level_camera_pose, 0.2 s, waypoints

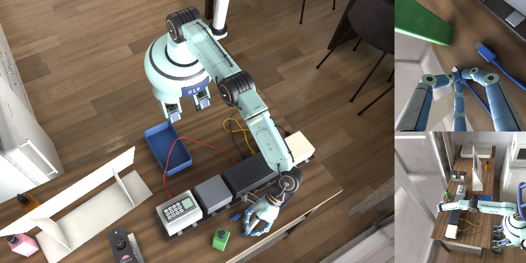R 185 1172 289, -46 76 -46, 54 65 54, 8, tips 0 -9 143, 13 4 145, -12 4 145. Base. Camera 1190, 0 86 51, 100 0 0
R546793322454576454554565554008t500500500i500500500m500500500 B500500500

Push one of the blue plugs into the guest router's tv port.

R546789322454576454554565554000i491499496m509498496
